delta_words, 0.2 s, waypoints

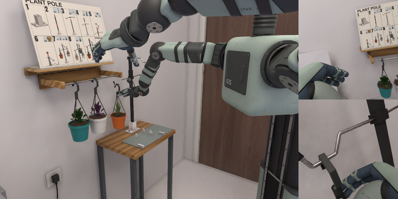R -197 326 1330, -92 38 7, 8 0 100, 9, tips 13 26 104, 20 48 105, 6 48 104, -8 36 47. L -82 45 588, -3 72 70, 95 24 -20, 81, tips 13 10 103, 18 -89 104, 3 -89 105, -11 -90 102. Base. Camera 1333, 0 26 97, 100 1 0

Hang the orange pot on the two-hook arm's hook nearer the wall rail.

R down 2 cw 1 close 9t501505499i500498500m500498500r500499501 L right 0 tipaway 0 B500500500
